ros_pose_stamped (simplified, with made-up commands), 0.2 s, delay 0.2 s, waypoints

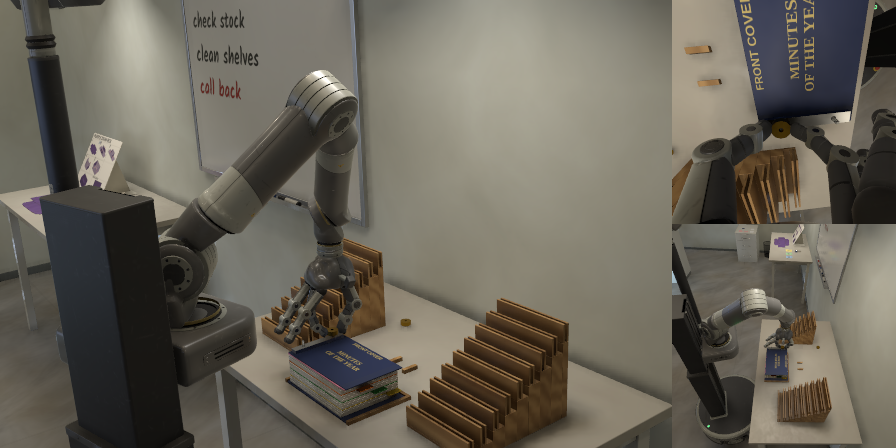R 460 8 113, -5 3 -100, -92 39 6, 23, tips 0 -28 176, 30 116 164, 0 18 177, -30 114 165. Base. Camera -777 -1152 861, 71 64 -28, 66 -75 -6
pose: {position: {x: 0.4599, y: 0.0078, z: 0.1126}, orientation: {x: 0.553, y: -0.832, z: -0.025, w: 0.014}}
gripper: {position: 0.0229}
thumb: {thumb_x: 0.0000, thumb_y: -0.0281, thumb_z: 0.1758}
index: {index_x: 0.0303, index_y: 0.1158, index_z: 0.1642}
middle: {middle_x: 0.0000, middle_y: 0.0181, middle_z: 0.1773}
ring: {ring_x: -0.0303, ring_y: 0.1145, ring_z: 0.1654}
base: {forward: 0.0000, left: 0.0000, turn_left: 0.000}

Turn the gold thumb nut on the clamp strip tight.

pose: {position: {x: 0.4604, y: 0.0079, z: 0.1127}, orientation: {x: 0.494, y: -0.869, z: -0.026, w: 0.012}}
gripper: {position: 0.0085}
thumb: {thumb_x: 0.0000, thumb_y: -0.0185, thumb_z: 0.1730}
index: {index_x: 0.0303, index_y: 0.1027, index_z: 0.1726}
middle: {middle_x: 0.0000, middle_y: 0.0061, middle_z: 0.1727}
ring: {ring_x: -0.0303, ring_y: 0.1015, ring_z: 0.1737}
